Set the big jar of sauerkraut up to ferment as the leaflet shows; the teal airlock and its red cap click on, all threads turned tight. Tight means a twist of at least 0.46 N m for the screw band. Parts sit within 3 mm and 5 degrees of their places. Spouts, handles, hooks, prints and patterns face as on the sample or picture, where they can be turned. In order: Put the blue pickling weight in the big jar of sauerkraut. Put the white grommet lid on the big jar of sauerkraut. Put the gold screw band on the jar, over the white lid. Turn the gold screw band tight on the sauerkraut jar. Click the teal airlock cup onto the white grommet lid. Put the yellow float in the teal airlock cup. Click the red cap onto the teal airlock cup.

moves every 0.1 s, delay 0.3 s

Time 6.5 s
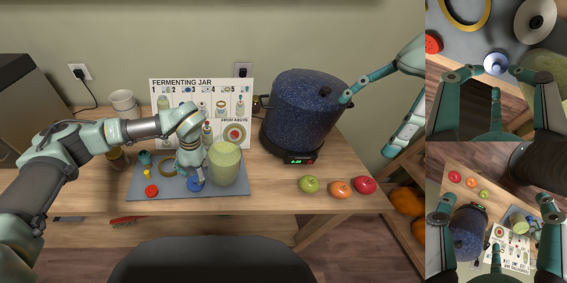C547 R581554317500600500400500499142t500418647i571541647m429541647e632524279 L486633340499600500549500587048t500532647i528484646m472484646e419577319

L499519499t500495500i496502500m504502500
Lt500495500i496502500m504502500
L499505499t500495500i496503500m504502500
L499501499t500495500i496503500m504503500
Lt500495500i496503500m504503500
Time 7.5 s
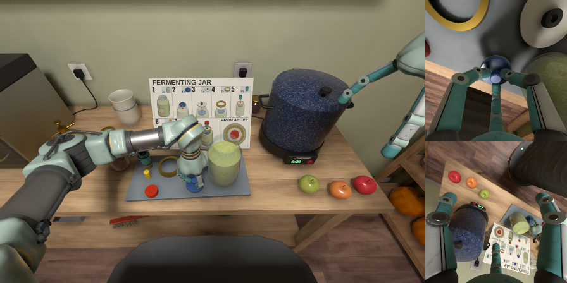C547 R581554317500600500400500499142t500418647i571541647m429541647e632524279 L485643339500600499549500587021t500518647i516491647m484491647e419584317

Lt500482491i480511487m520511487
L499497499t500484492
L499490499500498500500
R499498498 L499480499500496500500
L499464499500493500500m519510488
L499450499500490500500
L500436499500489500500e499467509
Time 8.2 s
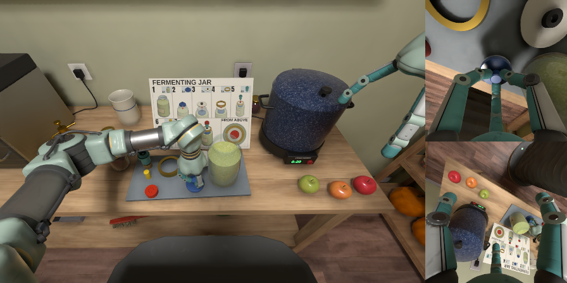C547 R581554317500600500400500499142t500418647i571541647m429541647e632524279 L485642339500600499549501587016t500516646i514492646m486492646e419584317

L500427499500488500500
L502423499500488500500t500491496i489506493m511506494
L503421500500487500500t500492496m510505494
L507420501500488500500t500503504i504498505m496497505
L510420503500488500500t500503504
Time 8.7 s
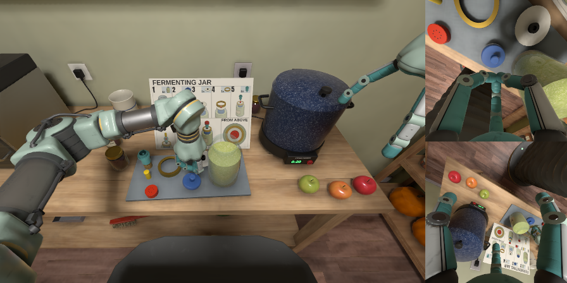C547 R581554317500600500400500499142t500418647i571541647m429541647e632524279 L486622340500600500537500593000t500508642i506497642m494497641e418574320

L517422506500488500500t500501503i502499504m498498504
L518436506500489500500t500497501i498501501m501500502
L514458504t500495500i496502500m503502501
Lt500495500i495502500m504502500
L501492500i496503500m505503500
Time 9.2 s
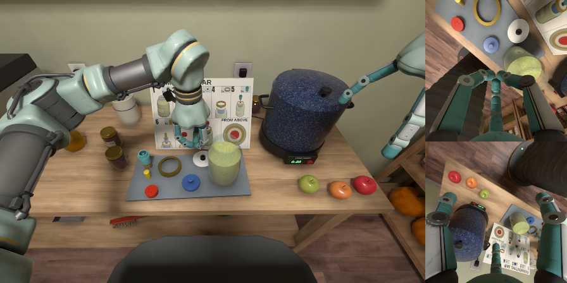C547 R581554317500600500400500499142t500418647i571541647m429541647e632524279 L489593341500600500522500598005t500510647i509495647m491495646e423554324

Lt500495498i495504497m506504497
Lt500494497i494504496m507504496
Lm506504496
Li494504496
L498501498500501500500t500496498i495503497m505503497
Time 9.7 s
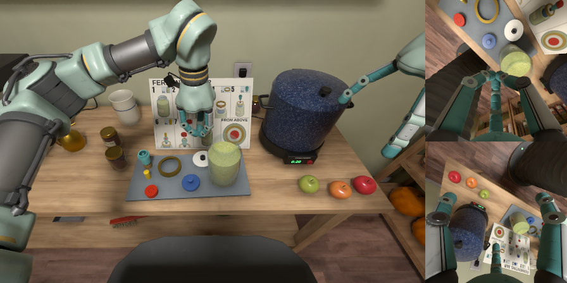C547 R581554317500600500400500499142t500418647i571541647m429541647e632524279 L492585342500600500517500599000t500507648i507496648m493496648e427546324

L495507498500503500500t500506500i504498499m496498499
L490518497500506500500t500520500i516491500m484491500
L484531496500510500500t500520499i521488500m479488500
L480544495500512500500t500521499m481490500
L477556494500514500500i511494500
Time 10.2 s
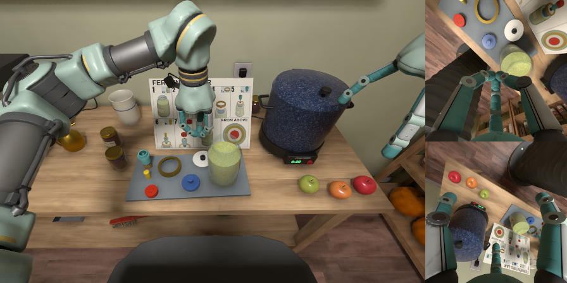C547 R581554317500600500400500499142t500418647i571541647m429541647e632524279 L492586342500600500518500598002t500509647i508495647m492495647e426546324

L478564494500515500500
L480568495500516500500t500502500m498499500
L484568495500516500500e485545490
L488564496501516500500e489543490
L492558496501515500500
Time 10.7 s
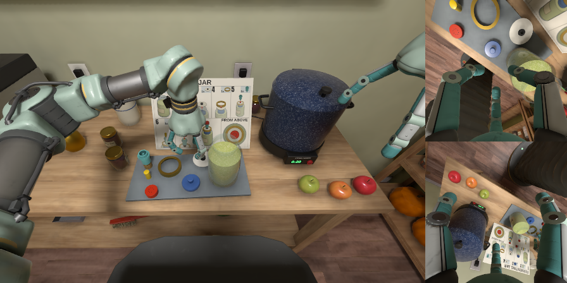C547 R581554317500600500400500498142t500418647i571541647m429541647e632524279 L485605341500600500534500594049t500533646i528484647m472484647e419557323

L495547498501513500500
L497535498500510500500
L498523499500507500500
L499513499
L499506499
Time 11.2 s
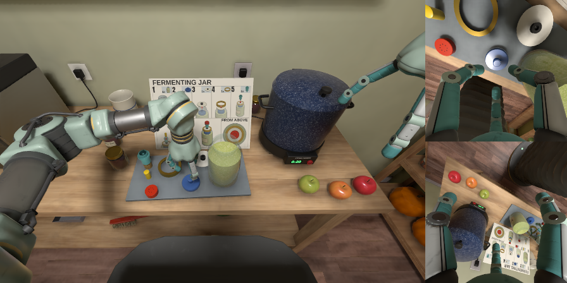C547 R581554317500600500400500499142t500418647i571541647m429541647e632524279 L481628340500600500552500585050t500533646i528484647m472484647e414572319

hold
hold
hold
L499506499t500498500i497502500m502501500
L500513499t500495500i495503500m505502500
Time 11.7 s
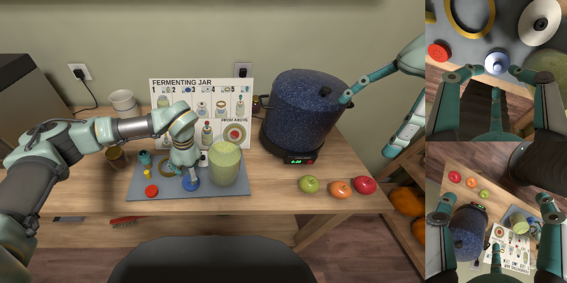C547 R581554317500600500400500499142t500418647i571541647m429541647e632524279 L481633340500600500556500583050t500533646i528484647m472484647e414575318

L500522499
L500526499t500495500i495503500m505502500
L499525499t500495500i495503500m504503500
L499520499t500495500i495503500m504503500
L499512499t500495500i495503500m504503500
Lt500495500i495503500m505503500
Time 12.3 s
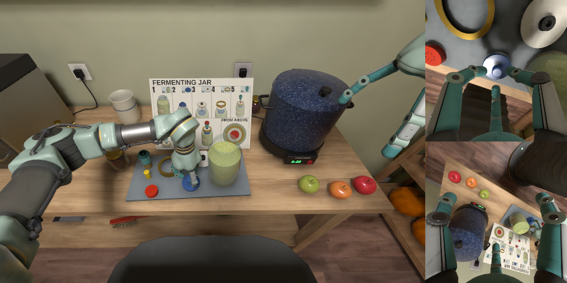C547 R581554317500600500400500499142t500418647i571541647m429541647e632524279 L481639340500600500556500583038t500527646i523487647m477486647e415579317

Lt500495500i495503500m505503500
Lt500495500i495503500m505503500
Lt500495500i495503500m505503500
Lt500501500i495503500m505503500
Lt500499499i497501498m502501499
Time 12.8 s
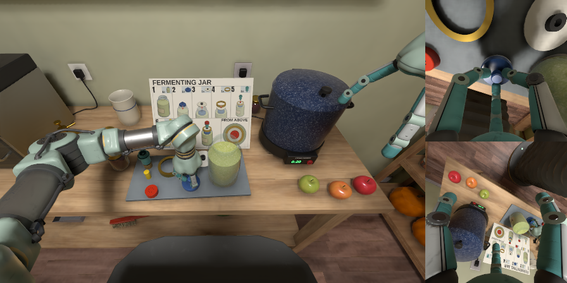C547 R581554317500600500400500499142t500418647i571541647m429541647e632524279 L481643340500600500556500583023t500520646i516491647m483490647e415582317

Lt500493497i490506494m509505495
Lt500485493i483509489m516509490
Lt500482491i479512486m520511487
L499497499t500487494i483510490m516509491
L499490499500498500500t500489495i486509492m514508492
L499480499500496500500
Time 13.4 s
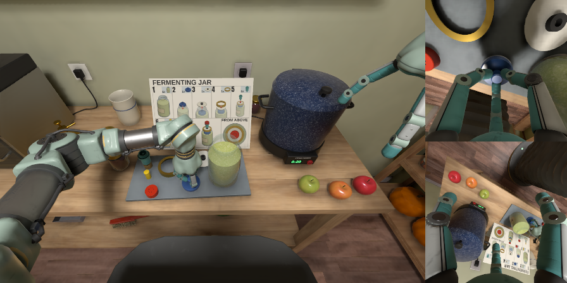C547 R581554317500600500400500499142t500418647i571541647m429541647e632524279 L481643340500600500556500583017t500518646i513492647m486492646e415582316

L499464499500492499500
L500450499500490499500
L501436500500487500500t500488495i484509491m514509492
L503427500500486500500t500486494i482510490m516510490e505460511
L505422500500486500500t500485493i481511488m518511489e508457511
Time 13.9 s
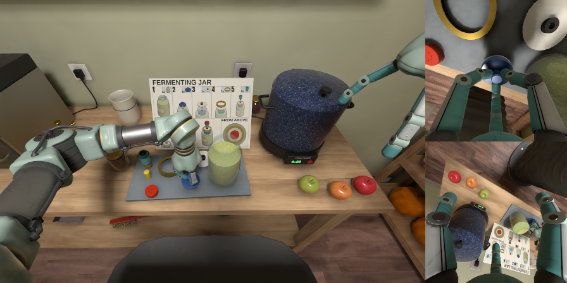C547 R581554317500600500400500499142t500418647i571541647m429541647e632524279 L481638340500600500552500586017t500518646i513493647m486492646e415580317

L508420500500486500500t500484492i480512487m519512488
L511420502500486500500
L515420503500486500500
L522423505500486500500
L530428508500486500500
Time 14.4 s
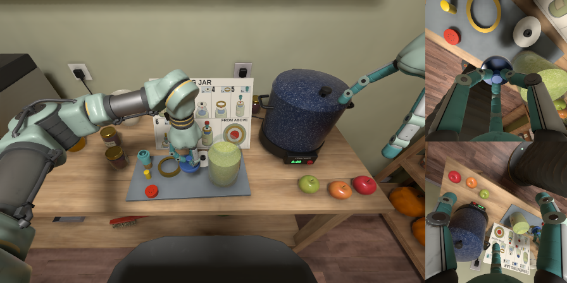C547 R581554317500600500400500499142t500418647i571541647m429541647e632524279 L483611341500600500536500593016t500517646i513493647m486492646e416565321

L544444512500486500500
L554463515500486500500
L556489515500486500500e561493508
L551510514500486500500e554511506
L537523510500487500500
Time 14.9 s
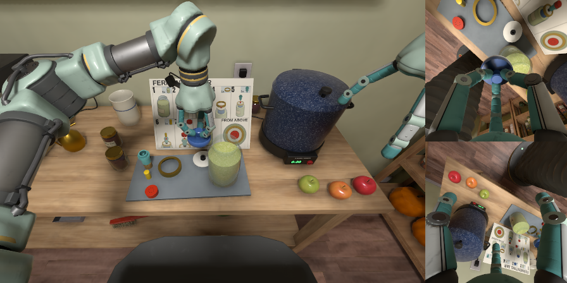C547 R581554317500600500400500499142t500418647i571541647m429541647e632524279 L494585345500600500518500598016t500517646i513493646m486492646e427546324

L524527506501489500500
L511521503501492499500
L504515500
hold
hold
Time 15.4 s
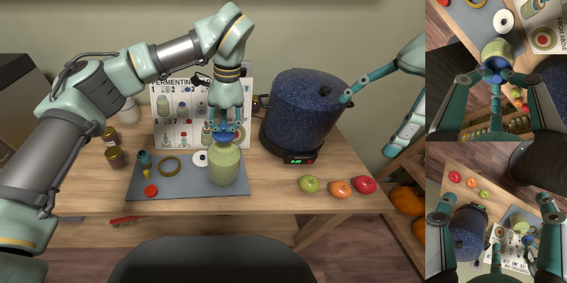C547 R580554317500600500400500499142t500418647i571541647m429541647e631524279 L510589349499600499501501600016t500517646i513493646m486492646e445546327

hold
hold
hold
hold
hold
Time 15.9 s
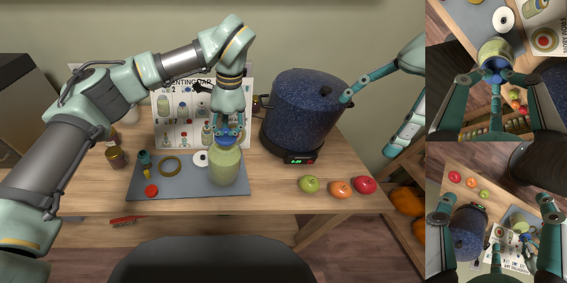C547 R581554317500600500400500499142t500418647i571541647m429541647e632524279 L511592350500600500498500600016t500517646i513493646m486492646e446550327

hold
L499502498
L499507497
L499514497
L498520498
L498524498
L499525499
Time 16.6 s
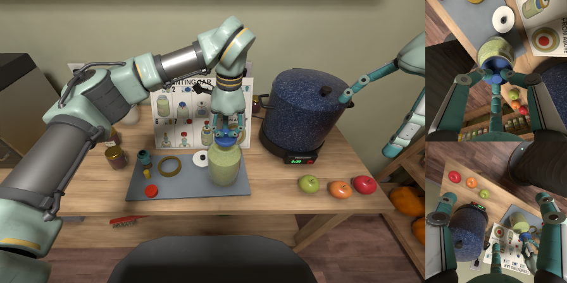C547 R581554317500600500400500499142t500418647i571541647m429541647e632524279 L511593349500600500499500600016t500517646i513493646m486492646e446550327

L499522498
L499518498
L499512498
Le500500500
L499502499i481513488
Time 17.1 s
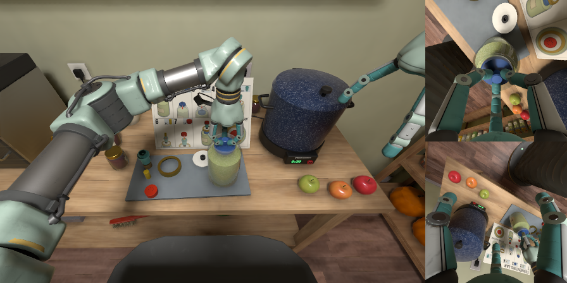C547 R581554317500600500400500499142t500418647i571541647m429541647e632524279 L511602349500600500498500600016t500517646i513493646m486492646e446557327

hold
hold
hold
hold
L499499498t500492497i490506495m510506495
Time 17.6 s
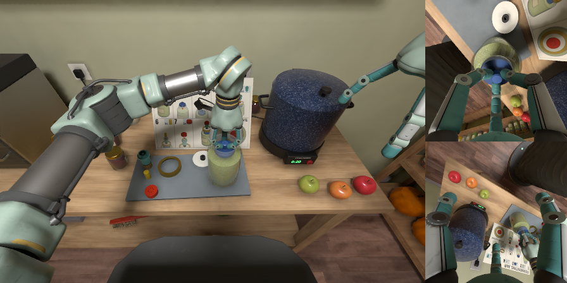C547 R581554317500600500400500499142t500418647i571541647m429541647e632524279 L511605349500600500498500600016t500517646i513493647m486492646e445558327

Lt500499500i499500500m501500500
Lt500502500i501499500m499499500
Lt500502500i502499500m498499500
Lt500502499i502499499m498499499
hold
Lt500499500
Lt500499500
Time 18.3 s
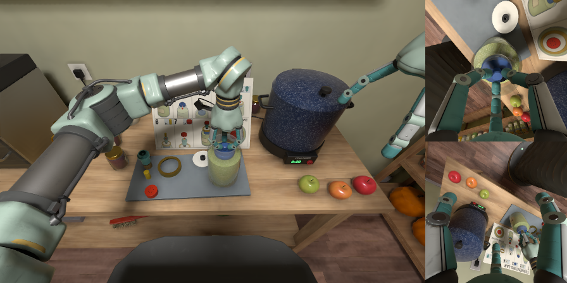C547 R581554317500600500400500499142t500418647i571541647m429541647e632524279 L511606349500600500498500600020t500520647i515492647m485491647e445558327

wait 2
L499491499500497500500
L498482499500493500500i501500501
L497468500500488500500i503499500
L494457503500484500500i502499500
L485452512500481500500t500501500
L475457522500479500500i500499500m499499500
